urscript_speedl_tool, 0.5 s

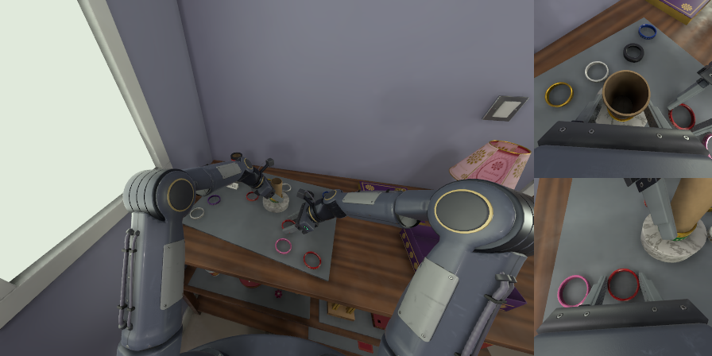R 85 572 435, -60 76 24, 38 1 93, 56. L 38 531 564, 59 77 26, 40 0 -91, 72. Base. Camera 598, 0 62 79, 100 0 0

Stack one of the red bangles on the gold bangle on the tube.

speedl(in_tool([0.081, 0.008, -0.084, 0.00, 0.00, 0.00]), a=5) # right
rq_move(147) # right
speedl(in_tool([-0.041, -0.001, -0.114, 0.03, -0.02, -0.02]), a=5) # left
rq_move(88) # left
set_base([0.000, 0.000, 0.000])
